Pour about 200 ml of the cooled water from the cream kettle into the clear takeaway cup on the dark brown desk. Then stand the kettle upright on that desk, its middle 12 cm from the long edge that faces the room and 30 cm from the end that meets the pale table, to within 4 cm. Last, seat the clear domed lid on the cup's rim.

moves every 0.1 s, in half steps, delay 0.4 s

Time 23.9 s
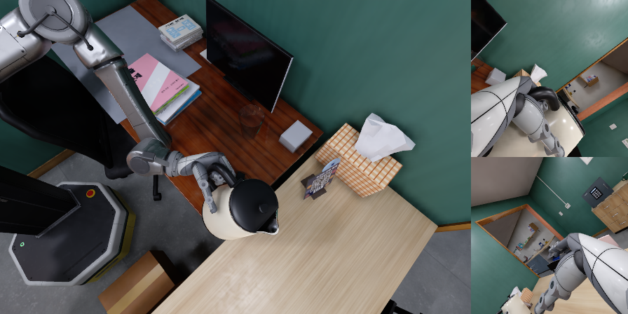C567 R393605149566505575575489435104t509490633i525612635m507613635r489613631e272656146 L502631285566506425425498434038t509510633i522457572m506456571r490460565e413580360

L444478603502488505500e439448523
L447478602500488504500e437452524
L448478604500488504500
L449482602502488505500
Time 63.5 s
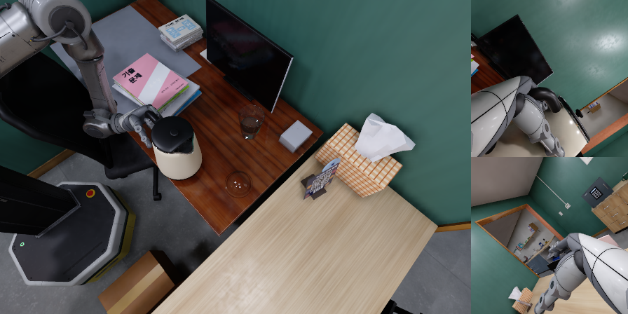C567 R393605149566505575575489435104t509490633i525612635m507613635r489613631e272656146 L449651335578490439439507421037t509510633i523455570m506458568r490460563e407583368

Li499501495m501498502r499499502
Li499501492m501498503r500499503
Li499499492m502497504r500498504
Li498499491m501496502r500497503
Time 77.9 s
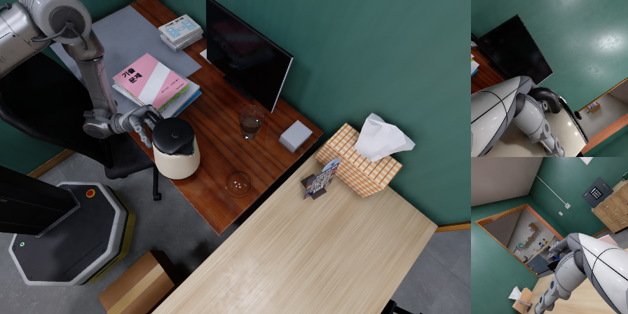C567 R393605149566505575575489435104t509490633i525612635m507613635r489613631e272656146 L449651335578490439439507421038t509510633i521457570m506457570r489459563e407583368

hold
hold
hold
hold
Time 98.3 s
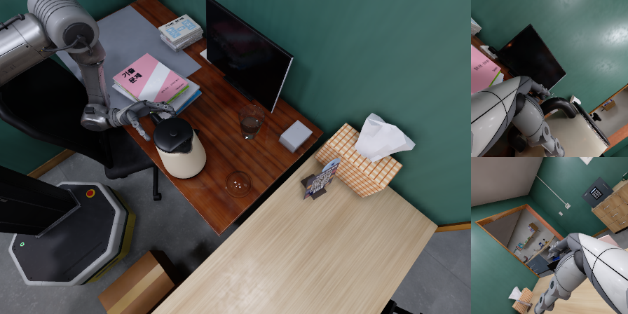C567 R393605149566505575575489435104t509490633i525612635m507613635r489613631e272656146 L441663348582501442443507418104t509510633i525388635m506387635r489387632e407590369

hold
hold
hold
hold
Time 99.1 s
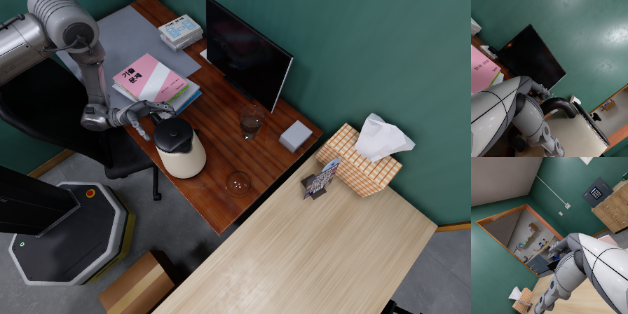C567 R393605149566505575575489435104t509490633i525612635m507613635r489613631e272656146 L441663348582501442443507418104t509510633i525388635m506387635r489387632e407590369

hold
hold
hold
hold
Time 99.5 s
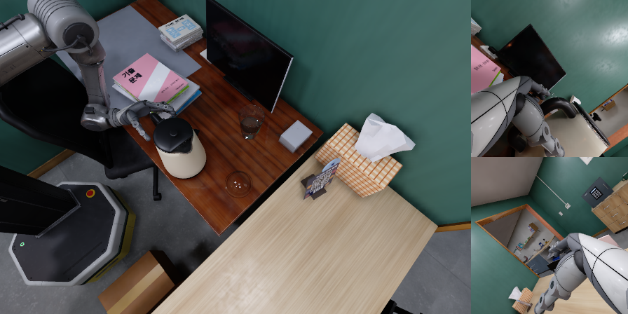C567 R393605149566505575575489435104t509490633i525612635m507613635r489613631e272656146 L441663348582501442443507418104t509510633i525388635m506387635r489387632e407590369

hold
hold
hold
hold
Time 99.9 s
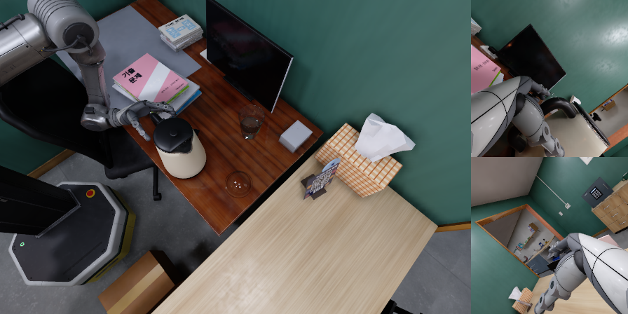C567 R393605149566505575575489435104t509490633i525612635m507613635r489613631e272656146 L441663348582501442443507418104t509510633i525388635m506387635r489387632e407590369

hold
hold
hold
hold
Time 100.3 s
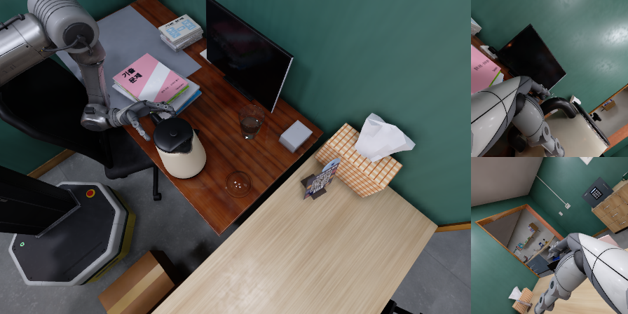C567 R393605149566505575575489435104t509490633i525612635m507613635r489613631e272656146 L441663348582501442443507418104t509510633i525388635m506387635r489387632e407590369

hold
hold
hold
hold
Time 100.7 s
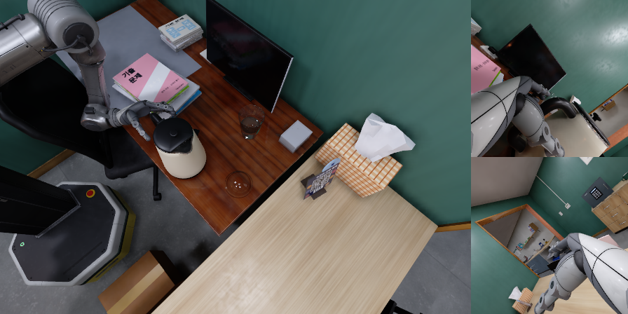C567 R393605149566505575575489435104t509490633i525612635m507613635r489613631e272656146 L441663348582501442443507418104t509510633i525388635m506387635r489387632e407590369

hold
hold
hold
hold
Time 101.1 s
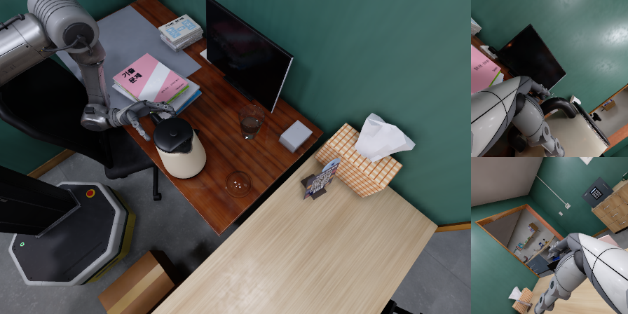C567 R393605149566505575575489435104t509490633i525612635m507613635r489613631e272656146 L441663348582501442443507418104t509510633i525388635m506387635r489387632e407590369

hold
hold
hold
hold
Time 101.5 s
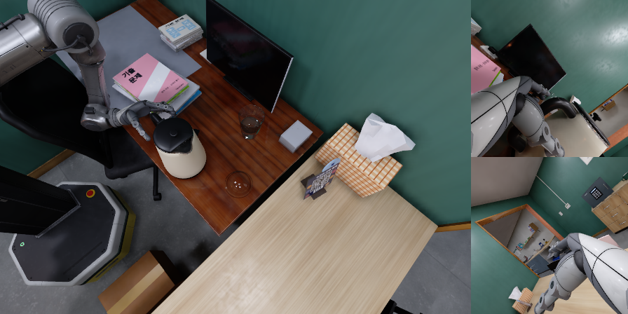C567 R393605149566505575575489435104t509490633i525612635m507613635r489613631e272656146 L441663348582501442443507418104t509510633i525388635m506387635r489387632e407590369

hold
hold
hold
hold
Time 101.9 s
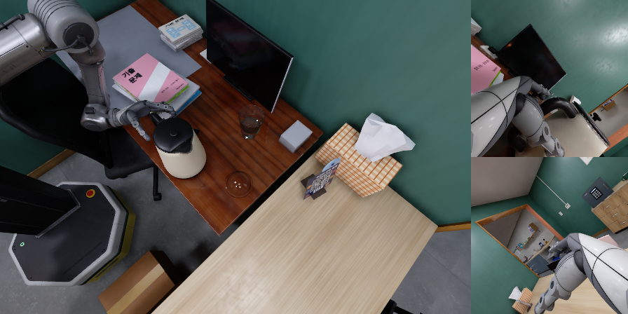C567 R393605149566505575575489435104t509490633i525612635m507613635r489613631e272656146 L441663348582501442443507418104t509510633i525388635m506387635r489387632e407590369

hold
hold
hold
hold
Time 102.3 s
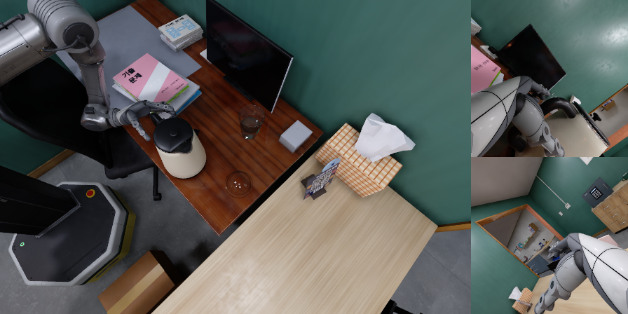C567 R393605149566505575575489435104t509490633i525612635m507613635r489613631e272656146 L441663348582501442443507418104t509510633i525388635m506387635r489387632e407590369

hold
hold
hold
hold
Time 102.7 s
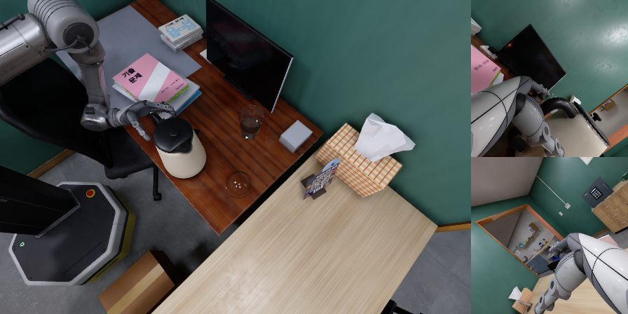C567 R393605149566505575575489435104t509490633i525612635m507613635r489613631e272656146 L441663348582501442443507418104t509510633i525388635m506387635r489387632e407590369

hold
hold
hold
hold
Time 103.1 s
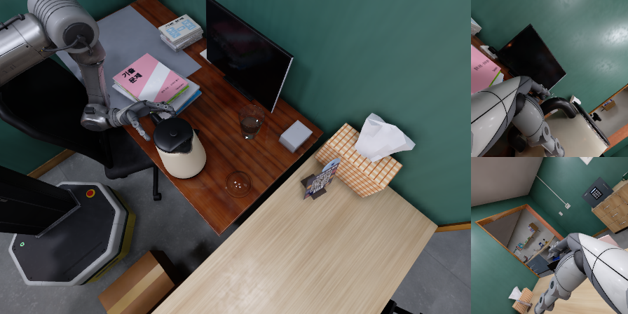C567 R393605149566505575575489435104t509490633i525612635m507613635r489613631e272656146 L441663348582501442443507418104t509510633i525388635m506387635r489387632e407590369

hold
hold
hold
hold
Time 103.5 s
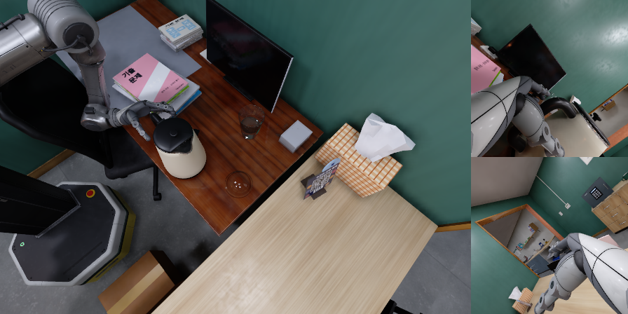C567 R393605149566505575575489435104t509490633i525612635m507613635r489613631e272656146 L441663348582501442443507418104t509510633i525388635m506387635r489387632e407590369

hold
hold
hold
hold
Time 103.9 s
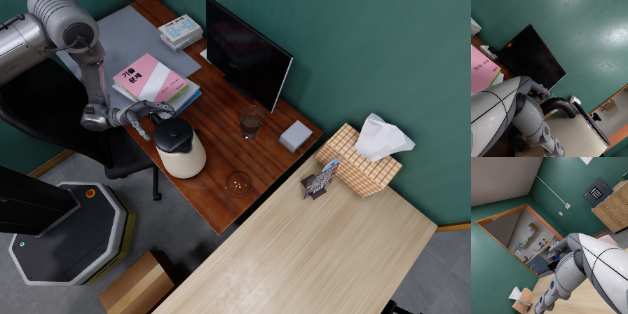C567 R393605149566505575575489435104t509490633i525612635m507613635r489613631e272656146 L441663348582501442443507418104t509510633i525388635m506387635r489387632e407590369

hold
hold
hold
hold
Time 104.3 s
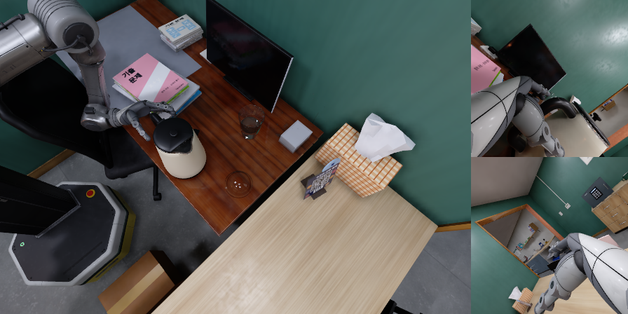C567 R393605149566505575575489435104t509490633i525612635m507613635r489613631e272656146 L441663348582501442443507418104t509510633i525388635m506387635r489387632e407590369

hold
hold
hold
hold
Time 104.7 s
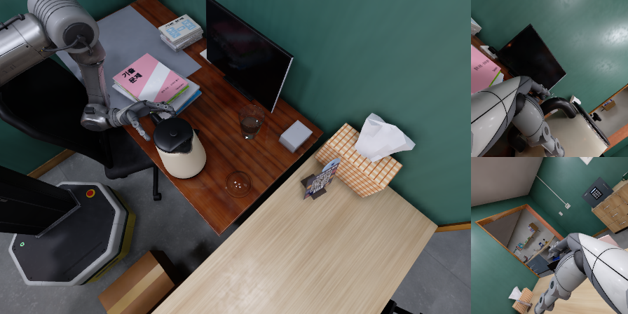C567 R393605149566505575575489435104t509490633i525612635m507613635r489613631e272656146 L441663348582501442443507418104t509510633i525388635m506387635r489387632e407590369

hold
hold
hold
hold
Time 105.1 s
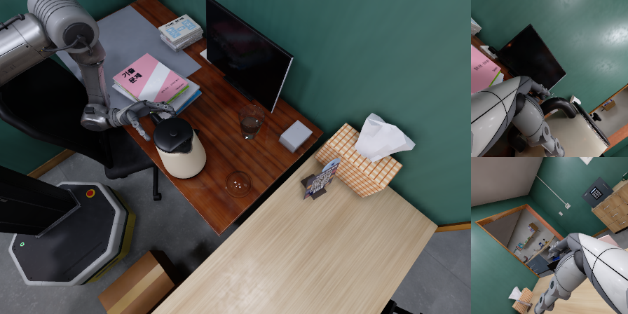C567 R393605149566505575575489435104t509490633i525612635m507613635r489613631e272656146 L441663348582501442443507418104t509510633i525388635m506387635r489387632e407590369

hold
hold
hold
hold
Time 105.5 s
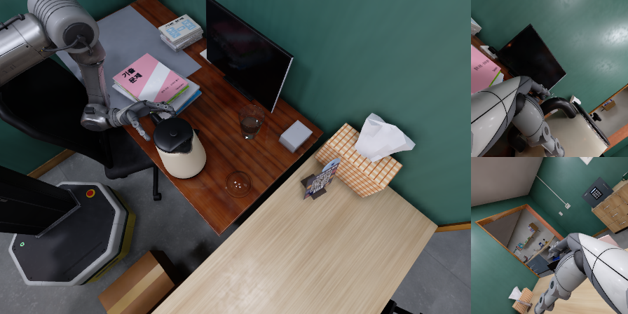C567 R393605149566505575575489435104t509490633i525612635m507613635r489613631e272656146 L441663348582501442443507418104t509510633i525388635m506387635r489387632e407590369

hold
hold
hold
hold
